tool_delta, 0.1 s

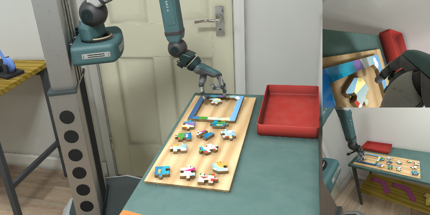R 143 653 1484, 8 92 -37, 99 -4 11, 42, tips 15 7 124, 15 86 126, 6 44 74. Camera 699, -4 42 91, 99 10 0

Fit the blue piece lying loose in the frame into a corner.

R514506498501500493499t500500500i500501500m500500500
